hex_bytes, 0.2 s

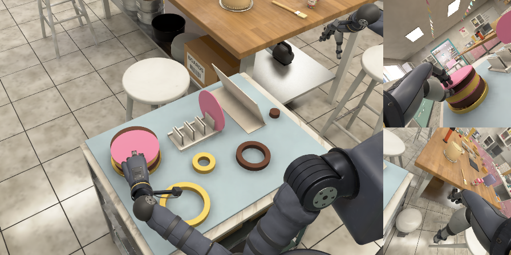R 532 866 1210, 0 100 0, -31 0 95, 96, tips 15 -12 123, 21 106 124, 4 106 125, -13 107 122, -28 104 102. L -175 1017 769, -20 70 68, 20 71 -67, 10, tips 16 -32 126, 24 -56 125, 6 -57 126, -10 -43 56, -22 -42 51. Base. Camera 1128, 0 74 67, 100 0 0

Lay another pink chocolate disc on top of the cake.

8008008008008008000008008008008008008008008008008008008008008008007FC80C810800800800D8C8008337EE7FE7C87FE8017B27F4804807820800800800800800800
